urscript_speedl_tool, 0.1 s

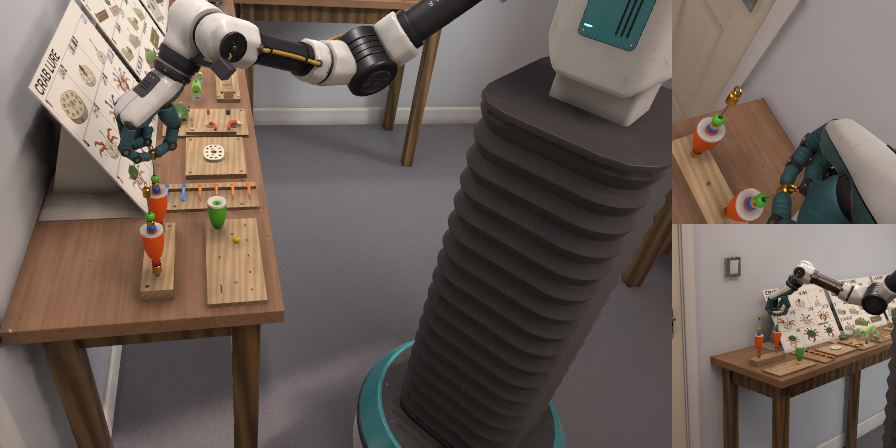R -245 508 762, 0 100 0, -76 0 -65, 0, tips 18 35 106, 19 56 107, 6 43 71, -10 41 63, -21 39 57. Base. Camera 691, 6 62 78, 100 -10 0

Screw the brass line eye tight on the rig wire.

speedl(in_tool([-0.004, 0.000, 0.000, -0.01, 0.02, 0.49]), a=5)
rq_move(254)
set_thumb([-0.010, -0.039, 0.031])
set_index([-0.018, 0.040, 0.031])
set_middle([0.000, 0.000, -0.014])
set_ring([0.000, 0.000, 0.000])
set_little([0.000, 0.000, 0.000])
set_base([0.000, 0.000, 0.00])
